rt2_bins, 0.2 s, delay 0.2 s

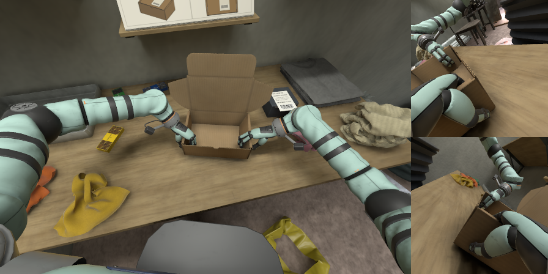R 448 -115 842, -20 29 -94, 7 96 28, 20, tips 13 34 104, 18 65 105, 4 67 104. L 432 117 829, -26 2 -97, 7 100 1, 3, tips 10 -29 104, 14 -45 103, 2 -45 104. Base. Head 6 49. Camera 124 7 1373, 56 7 -83, 10 -100 -1

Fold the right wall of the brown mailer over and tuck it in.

0 128 128 128 128 128 128 239 128 128 128 128 128 128 128 128 128 128 128 128 128 128 128 255 128 128 128 128 128 128 128 128 128 128 128 128 128 128
